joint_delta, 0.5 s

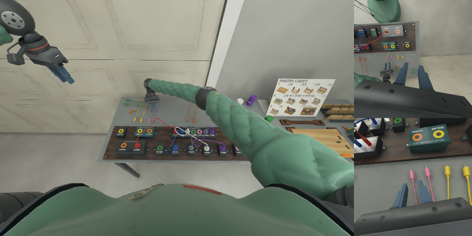R joints 65 -6 -92 43 98 -102 42, 743 190 60, -63 -11 -77, -17 99 0, 27. L joints 97 84 -85 127 -83 98 -153, 560 470 497, 0 0 -100, 28 96 0, 27. Torso joints 869. Base. Head 0 54. Camera 137 9 817, 58 0 -81, 0 -100 1

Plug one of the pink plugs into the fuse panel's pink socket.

R491520486542509523524500 L500499500500500500500500 B500500500 E500500
